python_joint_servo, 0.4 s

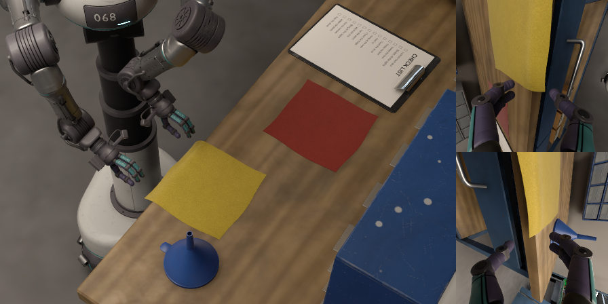R joints 105 -5 13 102 -32 51 -9, 392 -5 922, 61 62 -50, 35 35 87, 42, tips 0 -27 96, 8 26 96, -8 26 96. L joints 103 0 41 120 -115 -87 169, 297 119 934, 51 51 -69, -50 -48 -72, 41, tips 0 27 95, 8 -26 96, -8 -25 96. Torso joints 406. Camera 1336 5 2312, -57 12 -81, 19 98 1
right.servo_j([1.824, -0.081, 0.229, 1.780, -0.564, 0.896, -0.165])
right.gripper.move(0.042)
right.move_thumb(0.000, -0.027, 0.096)
right.move_index(0.008, 0.026, 0.096)
right.move_middle(-0.008, 0.026, 0.096)
left.servo_j([1.800, 0.005, 0.720, 2.087, -2.013, -1.512, 2.957])
left.gripper.move(0.041)
left.move_thumb(0.000, 0.027, 0.095)
left.move_index(0.008, -0.026, 0.096)
left.move_middle(-0.008, -0.025, 0.096)
torso.move(0.406)

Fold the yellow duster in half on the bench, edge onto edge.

right.servo_j([1.736, -0.111, 0.247, 1.610, -0.570, 0.816, -0.137])
right.move_thumb(0.000, -0.027, 0.095)
left.servo_j([1.456, 0.029, 0.747, 1.969, -2.259, -1.921, 2.992])
left.gripper.move(0.042)
left.move_thumb(0.000, 0.027, 0.096)
left.move_index(0.008, -0.027, 0.096)
left.move_middle(-0.008, -0.026, 0.096)
